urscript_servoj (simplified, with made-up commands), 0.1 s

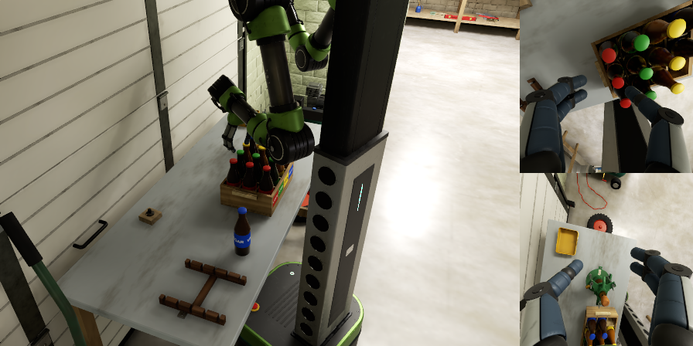R joints 21 25 108 14 -104 119, 582 -443 480, 3 -42 -91, -77 -58 24, 68, tips 0 -43 145, 12 42 147, -12 42 147. L joints -13 -30 131 39 -92 103, 260 111 277, 1 1 -100, -8 -100 -1, 54, tips 0 36 146, 12 -35 147, -12 -35 147. Torso joints 837. Base. Camera -654 1040 1040, 54 -62 -56, -74 -67 2
right: servoj([0.3669, 0.4385, 1.8817, 0.2473, -1.8078, 2.0792])
right: rq_move(118)
right: set_thumb([0.000, -0.043, 0.145])
right: set_index([0.012, 0.042, 0.147])
right: set_middle([-0.012, 0.042, 0.147])
left: servoj([-0.2253, -0.5275, 2.2821, 0.6768, -1.6135, 1.7967])
left: rq_move(146)
left: set_thumb([0.000, 0.036, 0.146])
left: set_index([0.012, -0.035, 0.147])
left: set_middle([-0.012, -0.035, 0.147])
set_torso([0.837])
set_base([0.000, 0.000, 0.0000])

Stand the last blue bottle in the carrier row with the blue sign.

right: servoj([0.1799, 0.4444, 1.9258, 0.1958, -1.8172, 2.1358])
right: rq_move(117)
left: servoj([0.0525, -0.4350, 2.3884, 0.7128, -1.8102, 1.8549])
left: set_middle([-0.012, -0.036, 0.147])
set_base([0.000, 0.000, 0.0001])
